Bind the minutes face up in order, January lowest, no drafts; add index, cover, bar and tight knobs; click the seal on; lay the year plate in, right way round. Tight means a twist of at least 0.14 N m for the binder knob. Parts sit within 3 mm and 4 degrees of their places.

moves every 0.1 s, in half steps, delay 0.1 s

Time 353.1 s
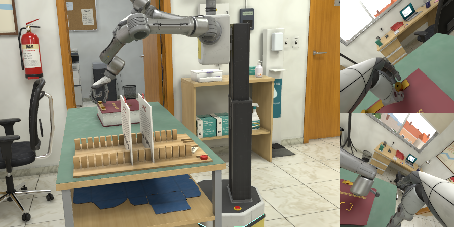C513 R435508797500600500400500504104t509490633i525612635m507613635r489613631e463467883 L396592766500600502595499531031t515473634i526426635m506425635r489457571e462491714

L502498504496382499500
L503498502497380498500
L503498502498382499500
L504498501497382501500
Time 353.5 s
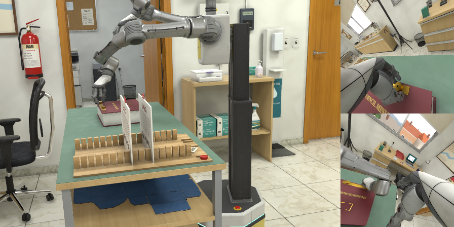C513 R434508797500600500400500504104t509490633i525612635m507613635r489613631e463467883 L396592766500600501536499593031t515473634i526426635m506425635r489457571e456499731

L504498501498388499500t500499500i500501500m501502500
L506498502498426499500t501495500i500504500m501505500
Lm500505500
Lt501496500i500505500m500506500
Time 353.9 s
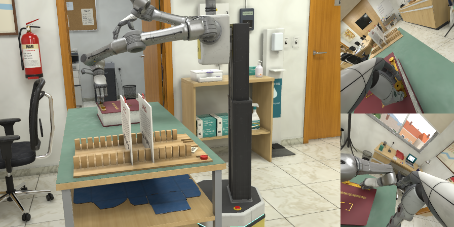C513 R434508798500600500400500504104t509490633i525612635m507613635r489613631e463467883 L396592766500600501463500593028t515471634i526427635m507427636r489457571e455510747

Lt501496500i500505500m500506500
L503498499500500500500i500505500m500506499
Lt500501500i500505500m500500499
Lt500498500i500501500m500503499
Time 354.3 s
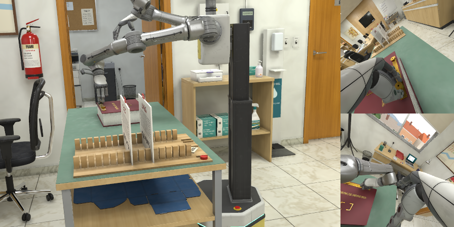C513 R435508797500600500400500504104t509490633i525612635m507613635r489613631e463467883 L396592765500600500461500592019t516467634i526433636m507432636r489457571e455510748

Lt501493498i499502499m500505498r500500499
Lt501491498i499502499m500507498r500500497
L503496502500506500500t501491498i499504499
L502496501499544502500t501492498r500500497
L502496501499590502500t500492498r500500497
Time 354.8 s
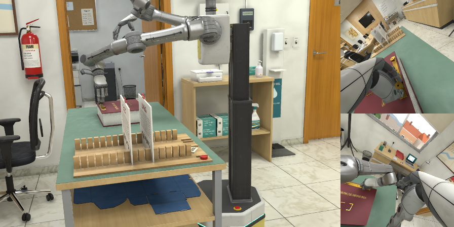C513 R435508797500600500400500504104t509490633i525612635m507613635r489613631e463467883 L396592766500600500463500593017t516466634i526433636m507432636r489457569e454510748

L502496501500612500500t501491497i499504498m499508497r500500497
L503498502501616498500t501489497r500499497
L503498502501618498500t501489497r500499497
L505496503502618501500t501489497r500499497
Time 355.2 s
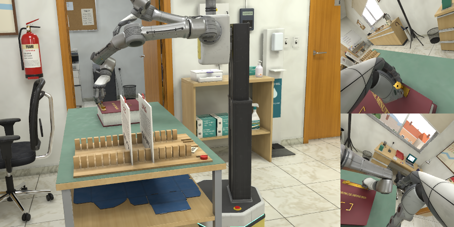C513 R435508797500600500400500504104t509490633i525612635m507613635r489613631e463467883 L396592766500600500537500593016t516466634i525435635m507433636r489456565e456499733

L506496502502616501500t500489497r500499497
L504496501501616498500t500489497
L504496501501614498500t500489497r500499498
L504498501503610499500t500491498m500506498r500499499e527484446
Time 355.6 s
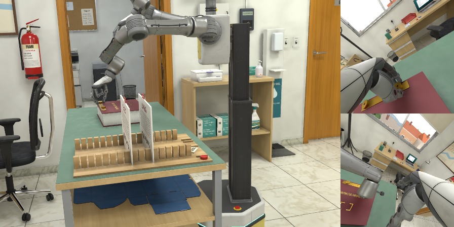C513 R435508797500600500400500504104t509490633i525612635m507613635r489613631e463467883 L396592766501600499595500530016t516466634i525434635m506433636r489455561e461491715

L503496499503574502500t500496499i500501500m500503499
L502496501503528502500t500501500i500501500m500501500r500501501
Li500499500m500499500r500501501
L502496501t500501500
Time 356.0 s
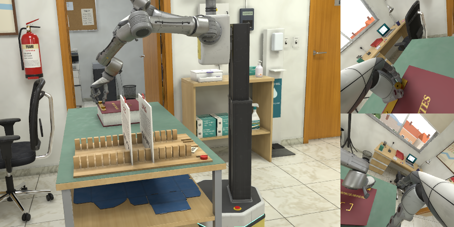C513 R434508797500600500400500504104t509490633i525612635m507613635r489613631e463467883 L397592766500600499597500476018t516467634i525434635m506432636r489454561e466488707

Li500498500m500499500e494502508
Lt500502500i500497500m500498500
Lt499505499i500494500m500494499r500501502
Lt499505499r500501506
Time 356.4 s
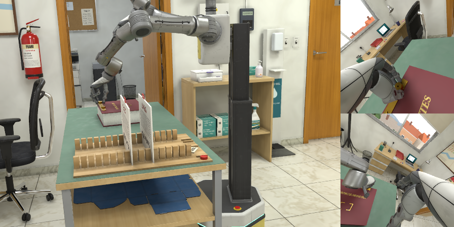C513 R435508797500600500400500504104t509490633i525612635m507613635r489613631e463467883 L396592766500600500597500476021t515469634i525432635m506431636r489455561e466487707

Lt500503500i500496501r500501506
Lr500501506
Lr500500504
Lr500500503
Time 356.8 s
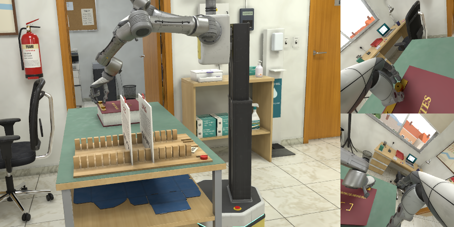C513 R434508797500600500400500504104t509490633i525612635m507613635r489613631e463467883 L396592766500600500597500476031t515473634i525426635m506425635r489456568e466488707

Lr500500502
hold
L503498502500498500500
L503500502500460500500e491520513
L503500502500414500500
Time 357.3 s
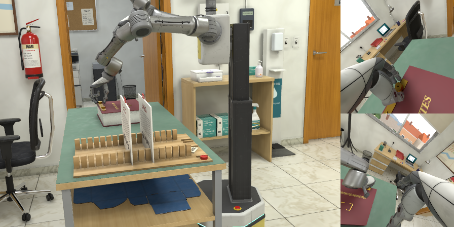C513 R434508797500600500400500504104t509490633i525612635m507613635r489613631e463467883 L396592766500600500597500477031t515473634i525426636m506425635r489457571e466488707

L501496503499388502500
L501496503497382501500
L501498503497382501500
L503498502497382501500
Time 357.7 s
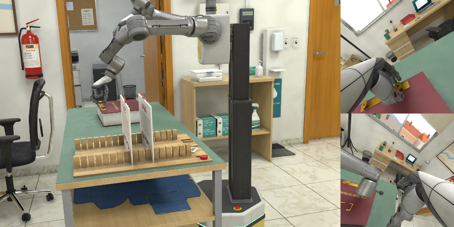C513 R435508797500600500400500504104t509490633i525612635m507613635r489613631e463466883 L396592766500600502587499549031t515473634i525426636m506425635r489457571e461493717

L503496502496382499500
L503498502497382498500
L503500502498382499500
L504498501498386499500t500499500i500502500m500501500
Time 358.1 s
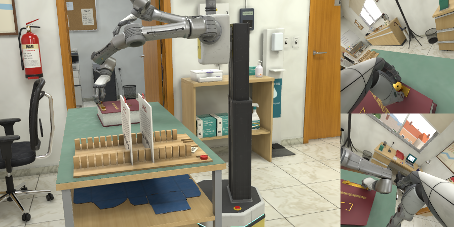C513 R434508797500600500400500504104t509490633i525612635m507613635r489613631e463466883 L396592766500600501518499598031t515473634i525426636m506425635r489457571e455503735

L506498502498422499500t501496500i500505500m500504500
L506498502498468499500t501495500i500506500m500505500
Li500506500m500505500
Lt501496500i500501500m500505500
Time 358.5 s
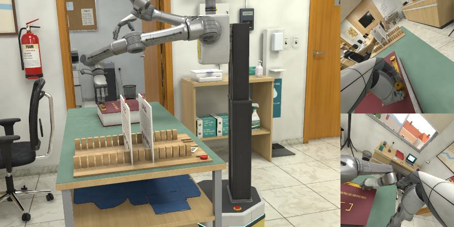C513 R434508798500600500400500504104t509490633i525612635m507613635r489613631e463466883 L396592766500600500461500592025t515470634i525430636m506429635r489457571e455510748

Lm501505500
Lt500499500m501505500
Li500504499m500501499
Lt500494498i500506498m499503498r500500499
Lt501490497i499507498m499505497r500500497
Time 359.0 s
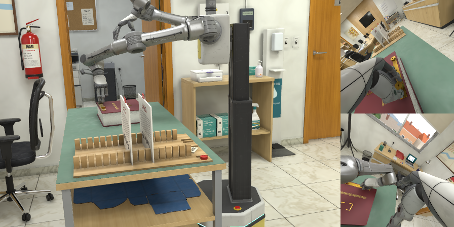C513 R435508797500600500400500504104t509490633i525612635m507613635r489613631e463466883 L396592766500600500461500592019t516468634i526432636m507432636r489457571e455510748

L503498499499504502500t501491497
L502498501499540502500t500493498i499504499m500503499r500500497
L502496501500586500500t500494499r500500497
L502496501500612500500t500493499i500505499m500503499r500500497
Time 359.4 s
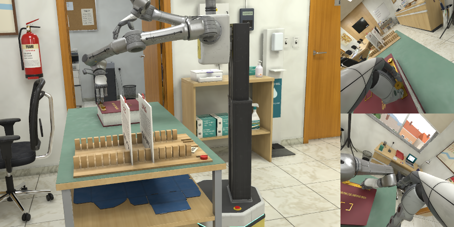C513 R434508798500600500400500504104t509490633i525612635m507613635r489613631e463466883 L396592766500600500481500598017t516466633i525432635m506433635r489457568e455509745

L502496501500618500500t500491498i499506498m500505498r500500497
L503496502501618498500t501490497r500499497
L504498501501616498500t501490497r500499497
L504496501502616501500t500490497r500499497
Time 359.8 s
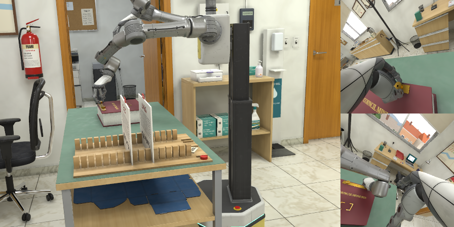C513 R435508797500600500400500504104t509490633i525612635m507613635r489613631e463466883 L396592766500600500564500577016t516466634i525434635m506433635r489456564e457497728

L503496502502616501500t500490497r500499498
L504498501503614499500t500490497r500499498
L504498501503610499500t500491497i500504499r500499499e528482444
L502496501502578501500t500496499i500502500m500502499e514480476
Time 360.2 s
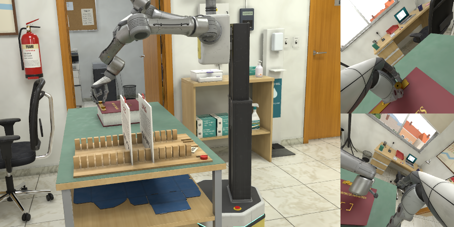C513 R435508797500600500400500504104t509490633i525612635m507613635r489613631e463466883 L397592766501600499600499501016t516465633i525433635m506433635r489455561e463491711

L501496503502534501500t500501500i500501500m500501500r500501501
L501496503503506499500t500501500i499500500m500499500
Lt500501500i499499500
Li500498500m500498500
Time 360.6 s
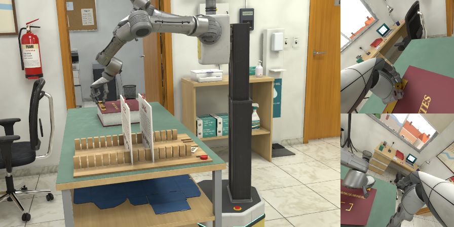C513 R434508798500600500400500504104t509490633i525612635m507613635r489613631e463467883 L396592766500600500597500476019t516468634i525433635m506432635r489455561e466488707

Lt500501500i500497500m500498500
Lt499504500i500495500m500496500
hold
Lt500502500i500497500m500497500r500500503
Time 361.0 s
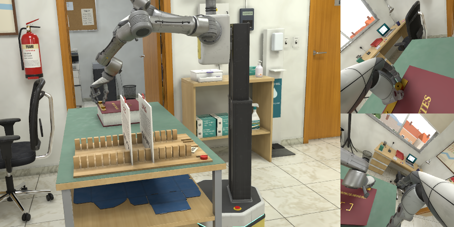C513 R435508797500600500400500504104t509490633i525612635m507613635r489613631e463467883 L396592766500600500597500476026t515471634i525429635m506429635r489455562e466488707

Lt500501500i500498500r500501506
Lm501499500r500501506
Lr500501506
Lr500500504
